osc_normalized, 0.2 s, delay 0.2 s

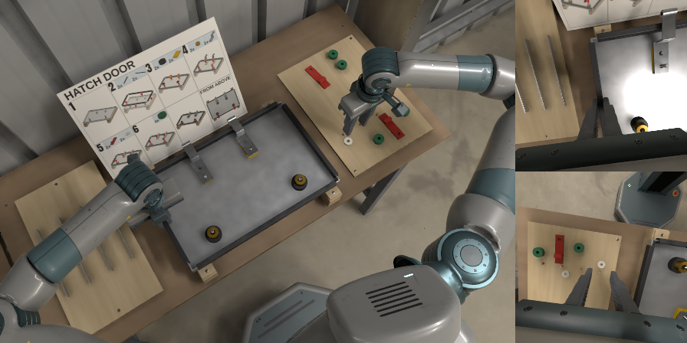R 474 -360 100, 0 0 -100, 0 100 0, 40. L 519 187 83, 0 1 -100, -1 -100 -1, 11. Base. Camera 139 155 1169, 31 -20 -93, -53 -85 0

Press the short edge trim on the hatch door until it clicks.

[0.000, 0.000, 0.000, 0.000, 0.000, 0.000, 0.37, -0.004, 0.003, -0.040, 0.000, 0.000, 0.000, 1.00, 0.000, 0.000, 0.000]
